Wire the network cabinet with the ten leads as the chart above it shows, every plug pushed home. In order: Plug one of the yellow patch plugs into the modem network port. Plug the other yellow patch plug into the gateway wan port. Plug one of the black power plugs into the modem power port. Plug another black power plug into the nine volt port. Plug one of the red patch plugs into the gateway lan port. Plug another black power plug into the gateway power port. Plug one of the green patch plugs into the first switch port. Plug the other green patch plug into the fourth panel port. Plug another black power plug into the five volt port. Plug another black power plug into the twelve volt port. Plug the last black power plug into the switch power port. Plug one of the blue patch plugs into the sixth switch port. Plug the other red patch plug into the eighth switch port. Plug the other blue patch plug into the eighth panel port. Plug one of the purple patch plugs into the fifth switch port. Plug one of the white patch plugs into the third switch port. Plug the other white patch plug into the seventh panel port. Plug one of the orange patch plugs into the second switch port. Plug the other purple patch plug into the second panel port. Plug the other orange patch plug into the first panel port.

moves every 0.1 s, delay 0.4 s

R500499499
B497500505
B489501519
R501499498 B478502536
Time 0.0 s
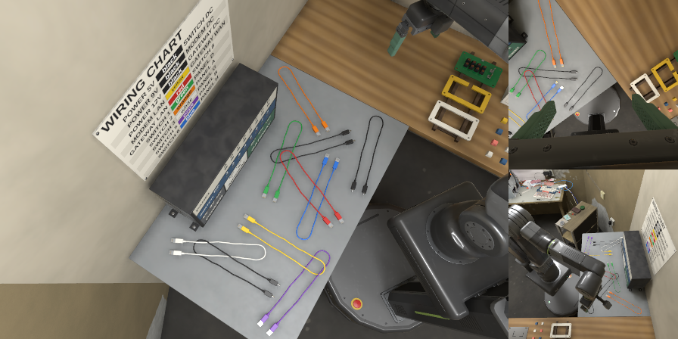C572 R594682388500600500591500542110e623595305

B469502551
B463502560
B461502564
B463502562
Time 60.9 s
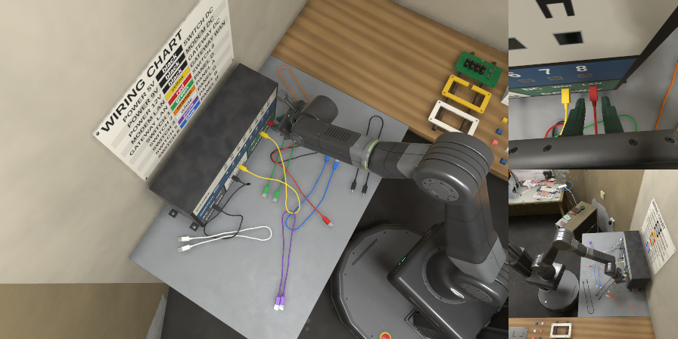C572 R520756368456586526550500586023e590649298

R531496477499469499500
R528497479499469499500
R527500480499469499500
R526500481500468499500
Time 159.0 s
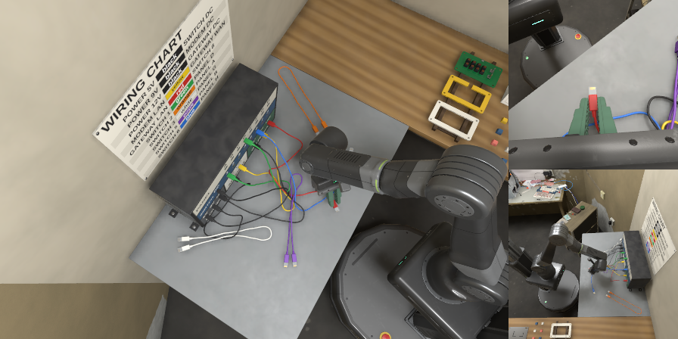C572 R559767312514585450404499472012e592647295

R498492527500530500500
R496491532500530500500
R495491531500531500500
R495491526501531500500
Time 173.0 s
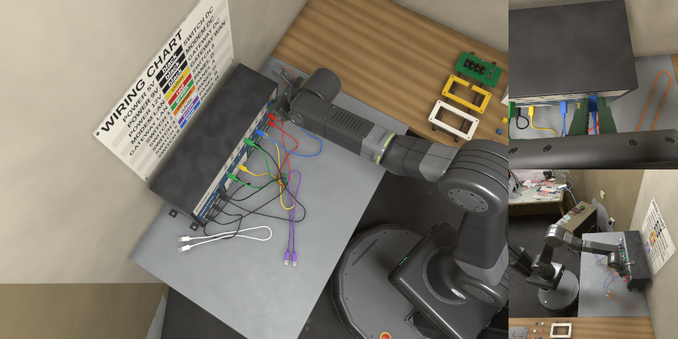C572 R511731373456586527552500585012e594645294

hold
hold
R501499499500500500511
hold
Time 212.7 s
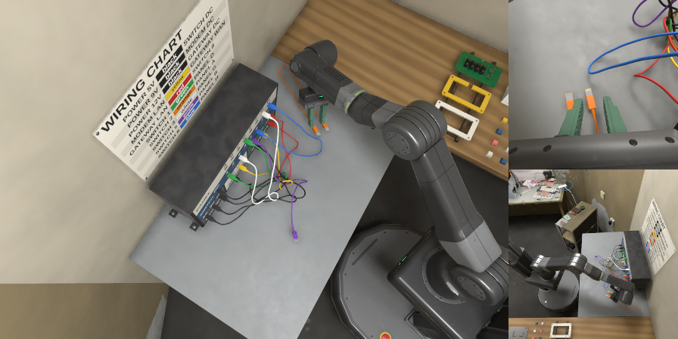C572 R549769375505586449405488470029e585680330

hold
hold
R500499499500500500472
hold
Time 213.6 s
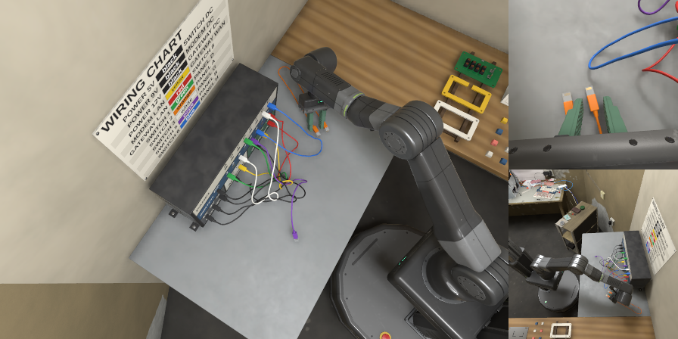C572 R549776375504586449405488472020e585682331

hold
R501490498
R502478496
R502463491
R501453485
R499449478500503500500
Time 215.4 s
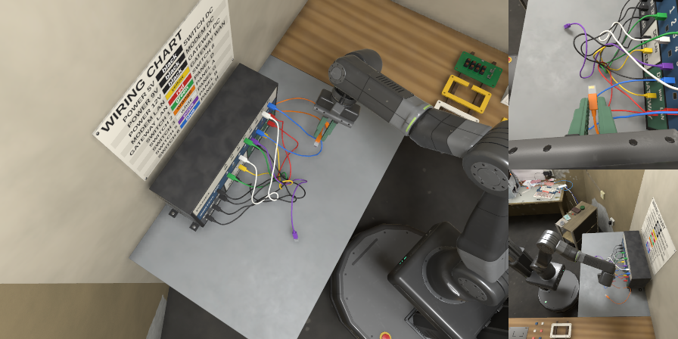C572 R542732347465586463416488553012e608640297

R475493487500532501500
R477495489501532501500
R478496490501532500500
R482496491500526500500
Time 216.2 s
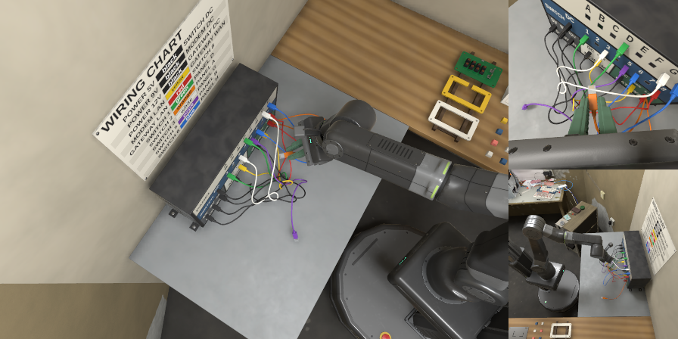C572 R520724333450586505490488599012e613632275

R487497494500516501500
R486497494500516501500
R485497493500517500500
R477499487500520500500
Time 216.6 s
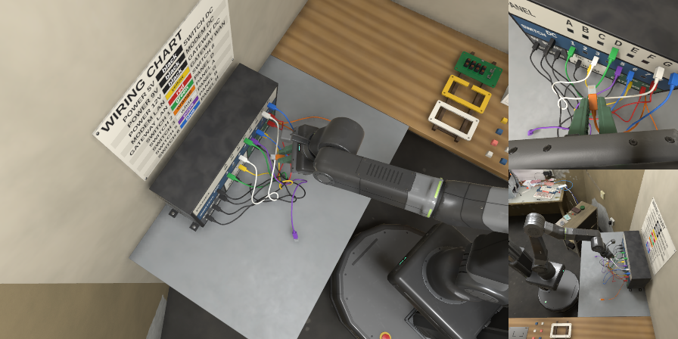C572 R514723331453586518515488598012e610632272

R470504482499521501500
R482523483497514503500
R497541488495506505500
R497543499495502505500
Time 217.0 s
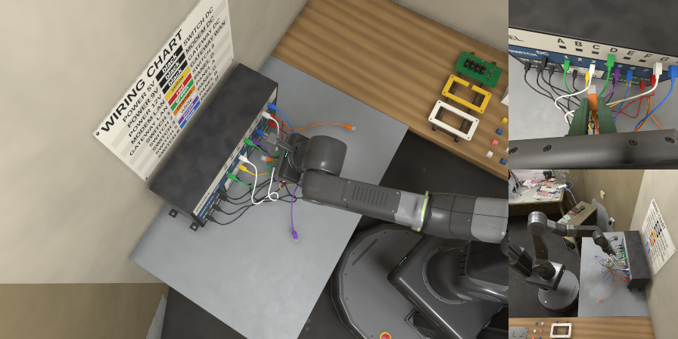C572 R507722327459586530540488591012e604634270

R487536508496501503500
R482528511
R482521511
R485512510500500501500
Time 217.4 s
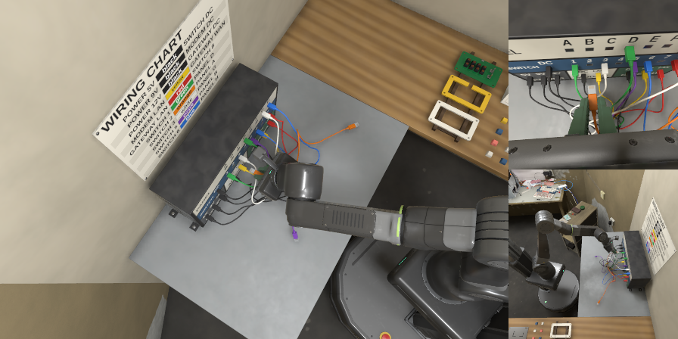C572 R501736323459586530552495585012e595638270

R488506509
R494501505
hold
hold
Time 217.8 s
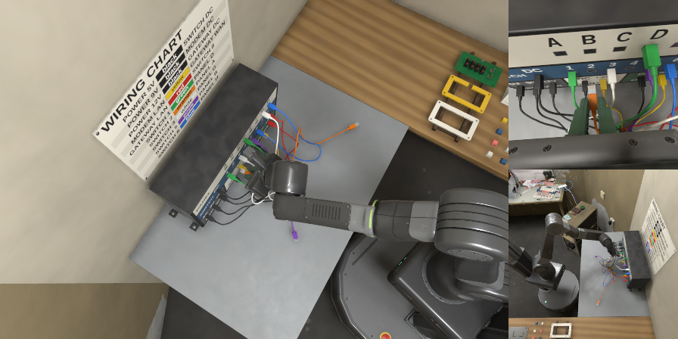C572 R493746327458586529553497585012e585645274

hold
R498498502501501500500
R495498503501502501500
R494499504
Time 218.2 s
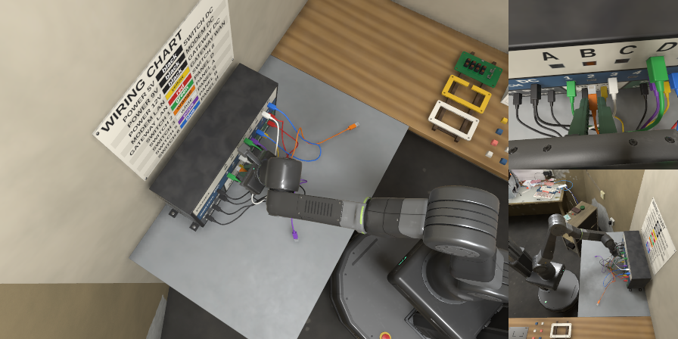C572 R491747329458586529553497585012e583646275

R495499504
R495499505
R493499505
R490499506
R488499507
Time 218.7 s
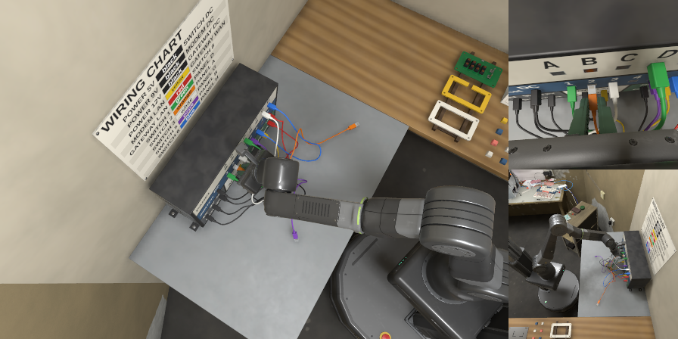C572 R489747330458586530554497584012e582647276

R492500506501500501500
R493500505
R494500504
hold
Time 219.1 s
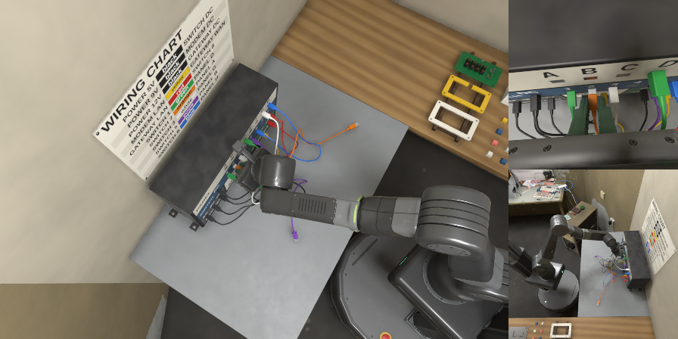C572 R487746331459586530554497584012e580649276

R498500502
R501500500
R502500499
hold
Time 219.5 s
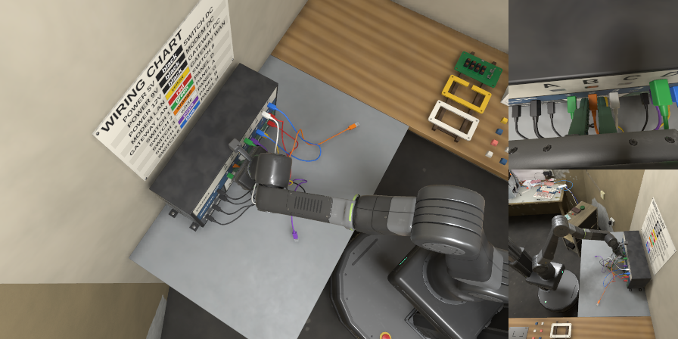C572 R486746332460586530554496584012e579649277

hold
hold
R502499500500500500511
hold
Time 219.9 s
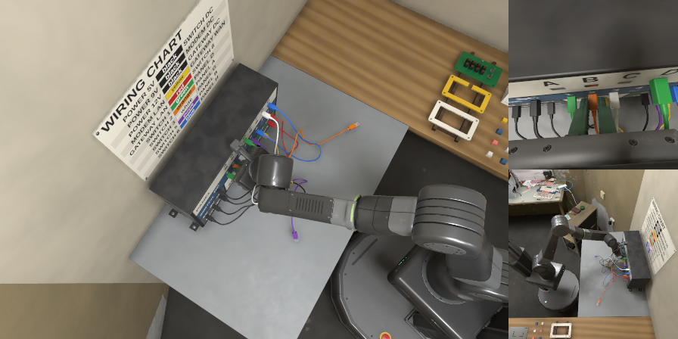C572 R486747332458585531554496584012e580649276

hold
R501499500
R502498499
R505491496
R510483492
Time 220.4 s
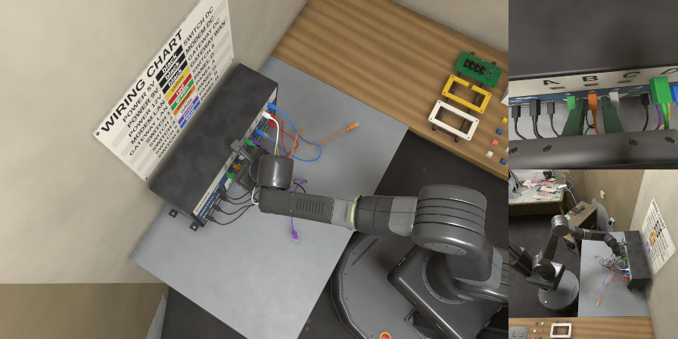C572 R486747332458585531554496584023e580648276

R519477484499497500500
R525476478498492498500
R526481476497483495500
R523488478496475492500
R519493481496470491500
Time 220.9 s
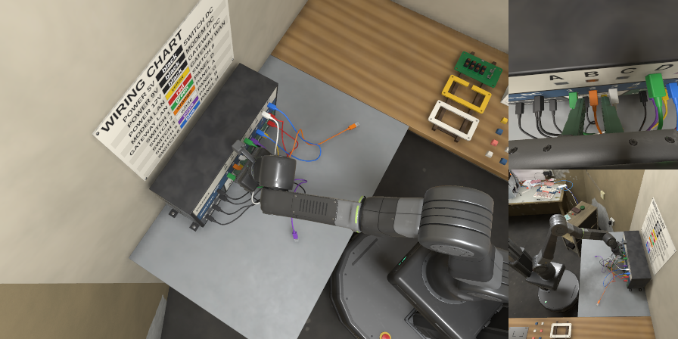C572 R489742329458585531554496584023e586644274

R517495482497469490500
R516497483498469490500
R515498485498469490500
R514500486500469489500
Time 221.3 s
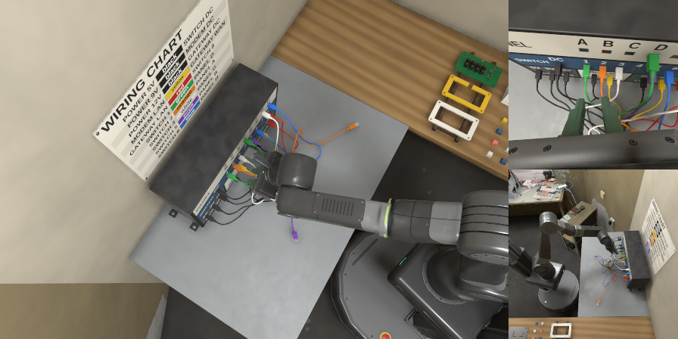C572 R500735318459591512523497597023e595638272

R514502486501469489500
R513503486502469490500
R513504487503469491500
R513505487505470491500
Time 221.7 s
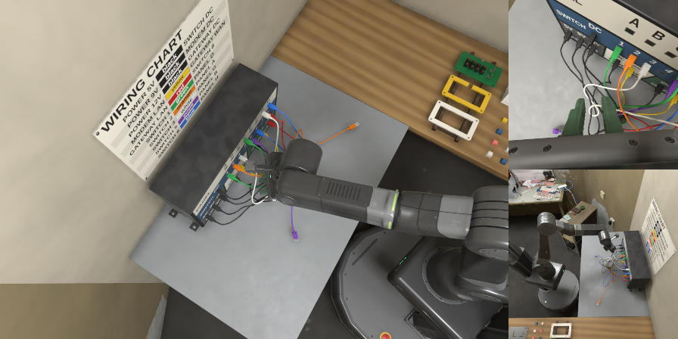C572 R505734312470595496482499598023e595639273

R513506487506470491500
R512507487507469492500
R512508489507469493500
R512509489508470495500
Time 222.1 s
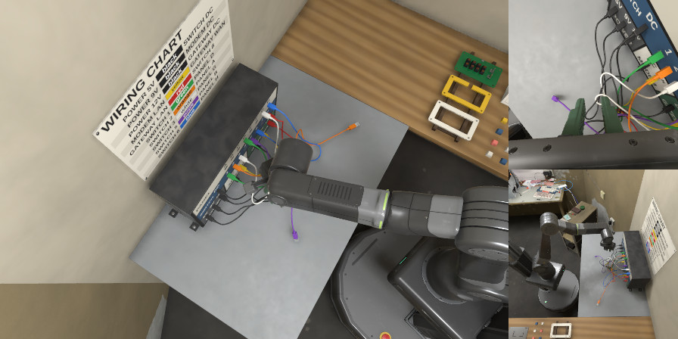C572 R511737306490599491436501577023e592640272

R512510488509470496500
R512511488510469496500
R512512489510469497500
R513514488510470499500
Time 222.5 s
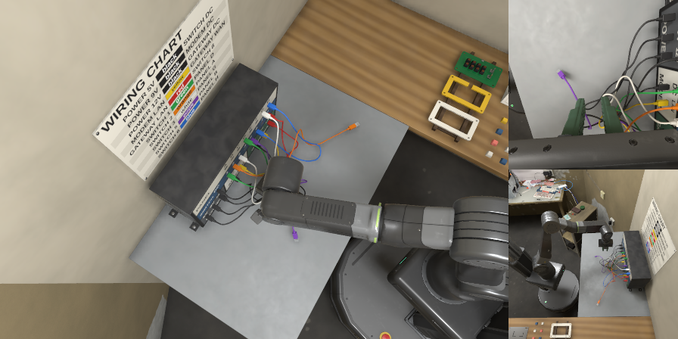C572 R515740301503600500409503540023e590641268

R514515487510470500500
R515517485509471501500
R516520484508474501500
R515525485505482501500
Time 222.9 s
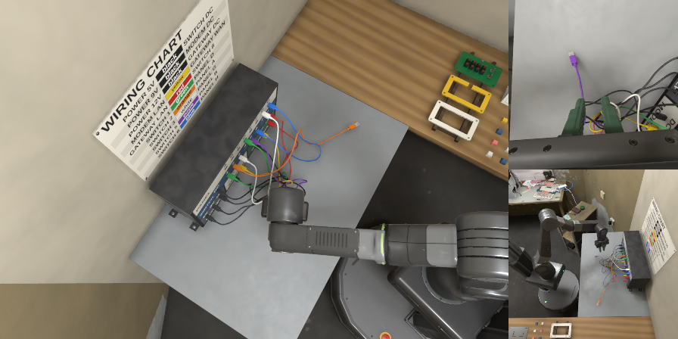C572 R520746296504599517400505496023e592639262

R513529487502491501500
R509527492
R505521497
R502511499
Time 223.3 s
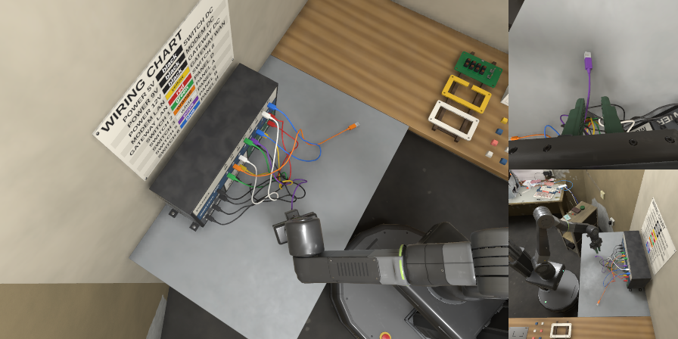C572 R526755289495596528408507461023e595637257

R501503500
hold
hold
hold
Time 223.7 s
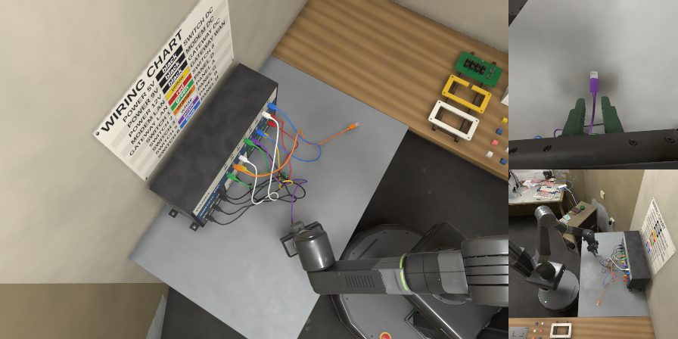C572 R528764287494596528409506458023e591639256

hold
R501499501
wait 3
R500501500503500497500
R499503499507500494500
R498506497510500490500
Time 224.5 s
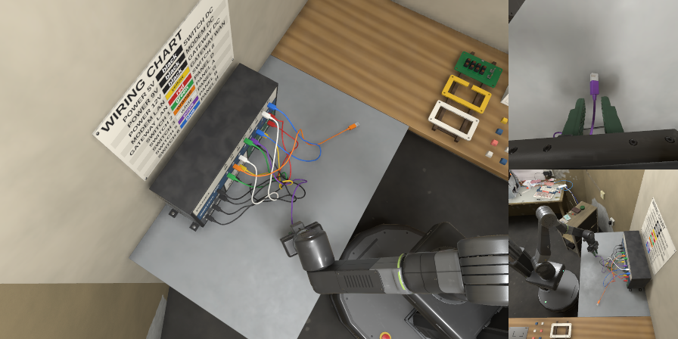C572 R528764287494596528409506459023e591639256

R499507497512499488500
R500508498511499489500
R501509500508500493500
R503511501504500496500
R505512501501500499477
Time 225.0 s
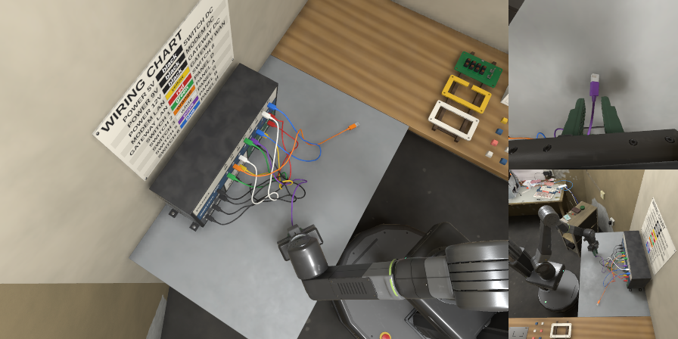C572 R527766286504592538411521460023e583644252

R504508501
hold
hold
hold
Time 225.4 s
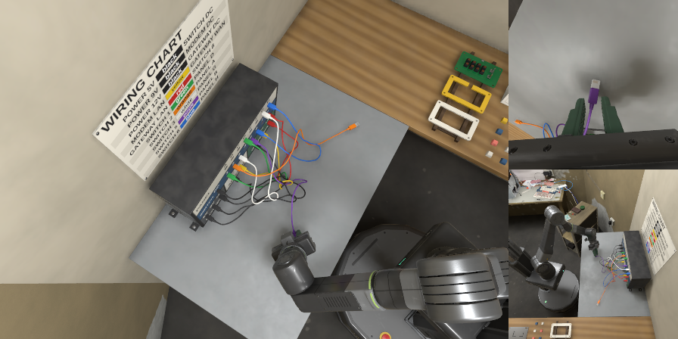C572 R528771286513587547414533462023e577649250

hold
hold
R501490501
R500479501
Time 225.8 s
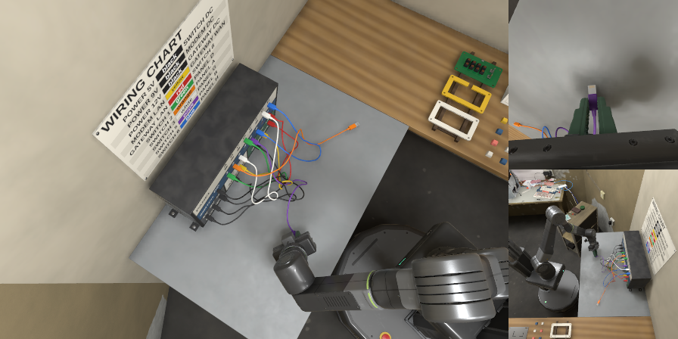C572 R528772286513587547414533462012e577649250

R498465503
R496455505500501500500
R494451507500507500500
R492454509500514499500
R492463510500522499500
R492471510500529500500
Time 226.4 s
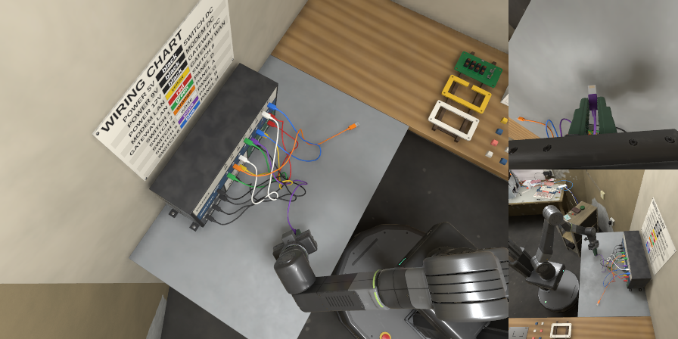C572 R528761287512587547414533462012e585643252

R492475510501532500500
R491477511501532499500
R489478514500531500500
R487478517499531501500
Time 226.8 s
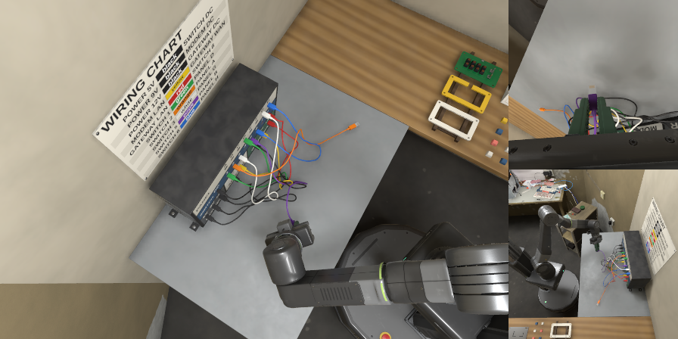C572 R524744291524588542407533484012e586643255

R486480520497531503500
R485484521494531507500
R487488518493531510500
R490492515494531513500
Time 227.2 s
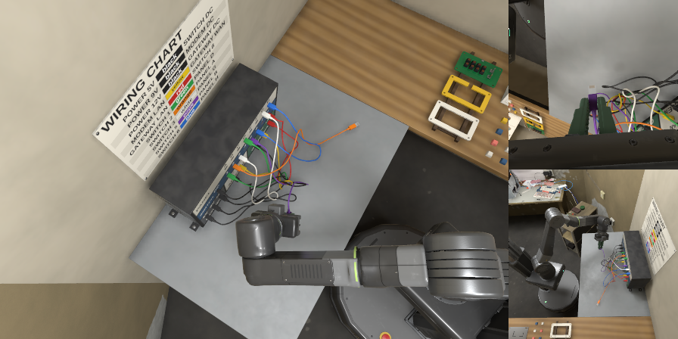C572 R519734296540588527410533529012e578648261

R492495512495531514500
R492496511496531515500
R492497511497530515500
R493497511499530515500
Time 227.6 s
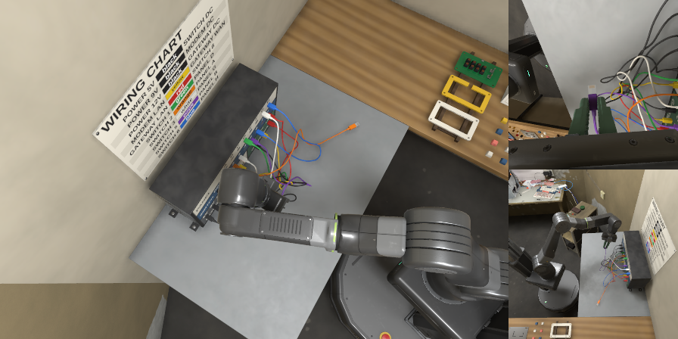C572 R513728304537593500429528565012e576651272

R494498511501530515500
R493498511502530515500
R493498511504529515500
R493498511505529515500
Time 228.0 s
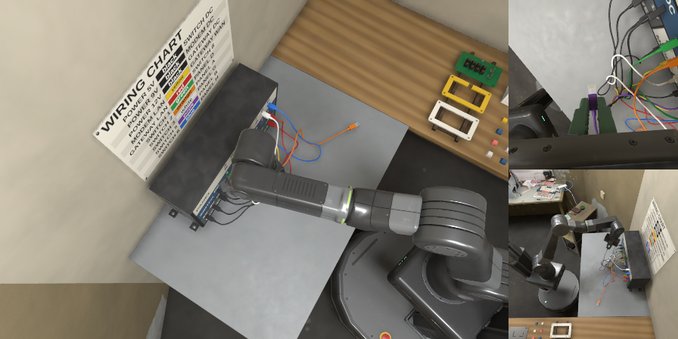C572 R509727309512598484460519590012e583646277

R493498511507529514500
R492498512508528513500
R490498514509527512500
R489499515510526511500
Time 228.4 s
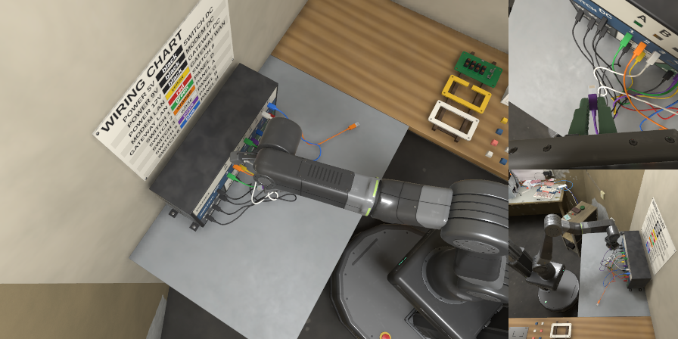C572 R505726315481598491505510599012e593640275

R487501516508519508500
R485503516506512505500
R484509516503506502500
R483512513
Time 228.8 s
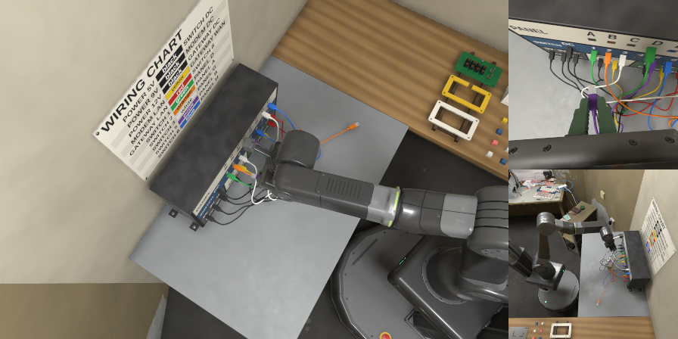C572 R501726320466593512539503592012e597637271

R485511511
R488505508
R494501504
hold
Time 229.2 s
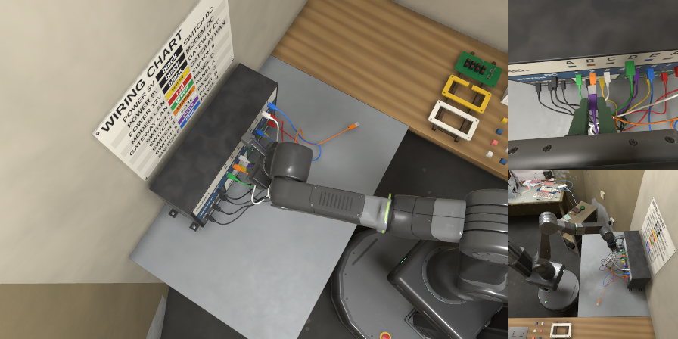C572 R495729327463590524553499585012e590641273

hold
hold
hold
R501498500500500499500
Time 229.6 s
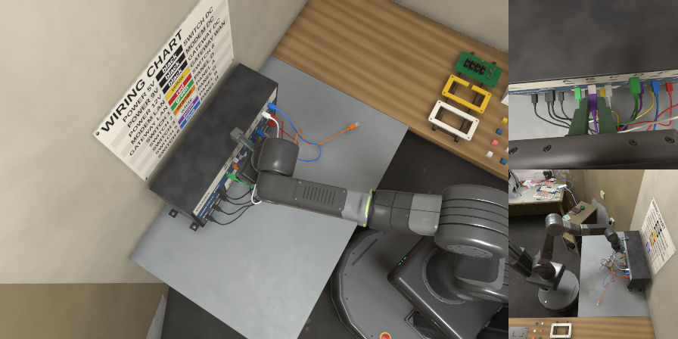C572 R490731330463590524553499585012e587644275

R501496500499500498500
R500497500
R500498501
R498499503
R496499504
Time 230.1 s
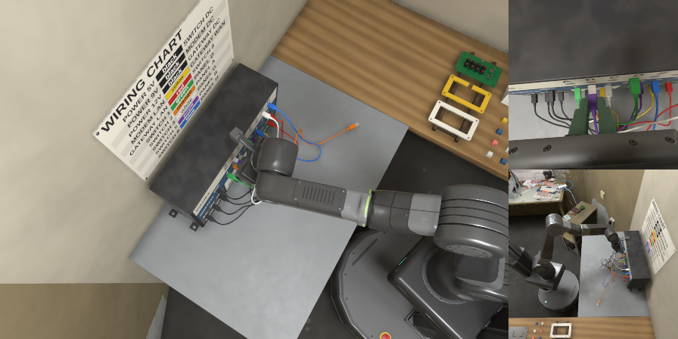C572 R490730330465591523553499585012e586644275

R494500504
R493499505
R493499505
R493499505
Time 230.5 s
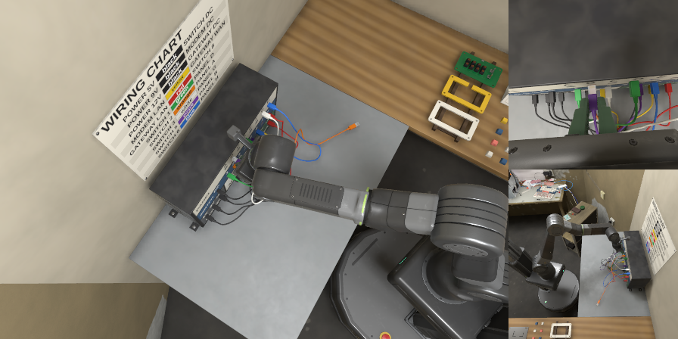C572 R488731331465591523553499585012e585645276

R492499505
R492499505
R495499504
hold
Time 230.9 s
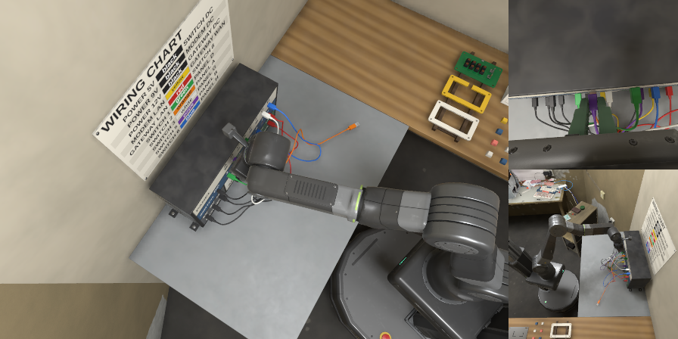C572 R486731332466591522553499585012e583647277

R499499502
R502499499
R503499499
hold
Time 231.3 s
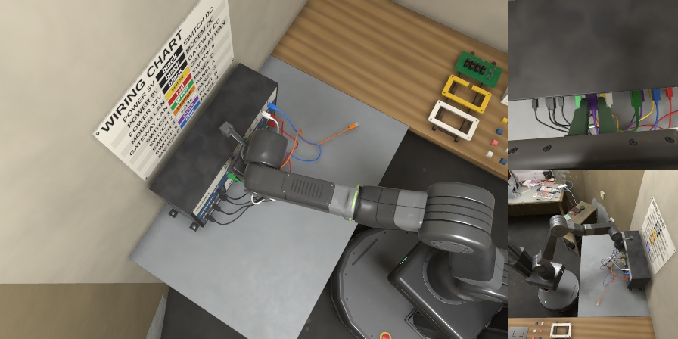C572 R486730332467592522553499585012e582647277

hold
R502498500500500500511
hold
hold
